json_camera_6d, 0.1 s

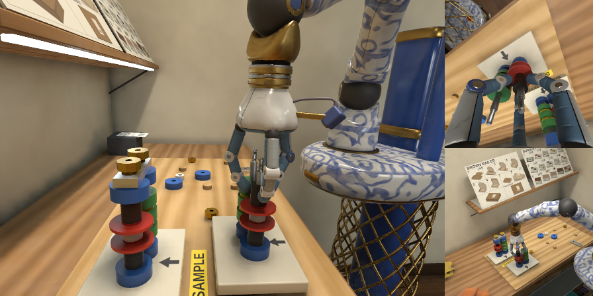R 59 59 406, -4 97 25, -83 11 -55, 30, tips 0 -22 146, 20 12 147, -20 12 146. Base. Camera 300, 4 -97 -25
{"arm": {"position": [0.059, 0.059, 0.406], "rotation": [0.560, 0.227, -0.797, -0.827, 0.107, -0.552], "gripper": 0.030, "thumb": [0.000, -0.022, 0.146], "index": [0.020, 0.012, 0.147], "middle": [-0.020, 0.012, 0.146]}, "base": [0.000, 0.000, 0.000]}

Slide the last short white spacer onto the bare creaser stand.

{"arm": {"position": [0.059, 0.054, 0.404], "rotation": [0.562, 0.226, -0.796, -0.826, 0.107, -0.553], "gripper": 0.030, "thumb": [0.000, -0.024, 0.146], "index": [0.021, 0.012, 0.147], "middle": [-0.021, 0.012, 0.147]}, "base": [0.000, 0.000, 0.000]}
